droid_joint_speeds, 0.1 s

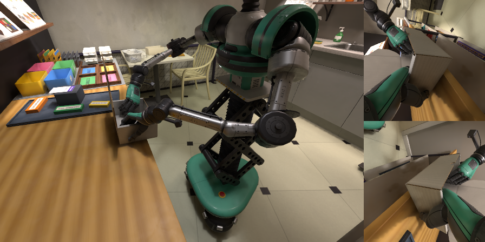R joints 56 49 -69 95 68 -38 -76, 572 -137 845, 70 -8 -71, -13 96 -23, 4, tips 14 38 123, 17 58 124, 5 56 124, -12 52 120, -28 58 109. L joints 36 38 -45 99 50 -43 -59, 567 97 852, 65 8 -75, -10 99 2, 4, tips 15 -41 122, 20 -60 123, 5 -60 124, -12 -61 122, -27 -62 109. Torso joints 278. Base. Camera 543 658 1291, -27 -78 -57, -94 33 0

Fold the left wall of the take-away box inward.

[0.00, 0.00, 0.00, 0.00, 0.00, 0.00, 0.00, 1.00, 0.000, 0.000, 0.000, 0.000, 0.000, 0.000, 0.000, 0.000, 0.000, 0.000, 0.000, 0.000, 0.000, 0.000, 0.000, 0.01, 0.03, 0.02, 0.01, 0.05, -0.01, -0.02, 1.00, 0.004, -0.012, -0.001, 0.000, 0.000, 0.000, 0.000, 0.000, 0.000, 0.000, 0.051, -0.018, 0.000, 0.000, 0.000, 0.000, 0.000, 0.000, 0.00]
